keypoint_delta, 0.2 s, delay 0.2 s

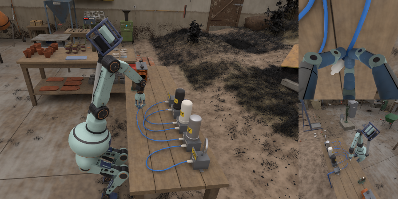R -49 945 1509, -1 100 7, -91 -4 41, 2, tips 0 -13 147, 7 4 147, -3 5 147. Base. Camera 1015, 2 50 87, 100 -4 0

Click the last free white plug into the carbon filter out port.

R588490480523500470494500522t500524486i471483476m526482476 B500500500
